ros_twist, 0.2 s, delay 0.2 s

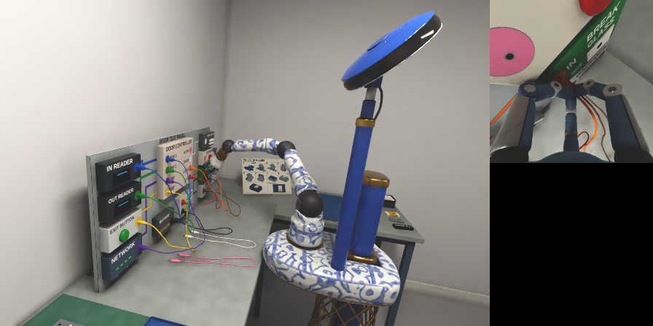R 651 -394 209, 55 -32 -77, -84 -27 -48, 0, tips 0 -5 130, 7 5 135, -9 4 135. Base. Camera 137 1055 663, 19 -95 -24, -97 -22 8

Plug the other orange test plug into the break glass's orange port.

twist: {linear: {x: -0.044, y: -0.001, z: 0.014}, angular: {x: 0.00, y: 0.01, z: -0.02}}
gripper: {position: 0.000}
thumb: {thumb_x: 0.000, thumb_y: -0.074, thumb_z: 0.043}
index: {index_x: 0.100, index_y: 0.059, index_z: 0.080}
middle: {middle_x: -0.100, middle_y: 0.056, middle_z: 0.078}
cmd_vel: {linear: {x: 0.002, y: 0.000}, angular: {z: 0.01}}
